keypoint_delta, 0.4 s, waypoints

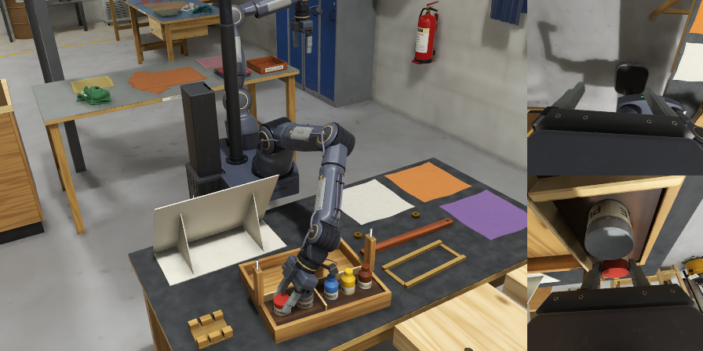R 9 982 1069, -53 82 -20, 36 0 -93, 48. L 145 577 2228, 0 100 0, 40 0 -92, 110. Base. Camera 1060, -2 48 88, 100 4 0

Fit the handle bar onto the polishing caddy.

R500498500495501513506501487 L500500500500500500500500500 B500500500
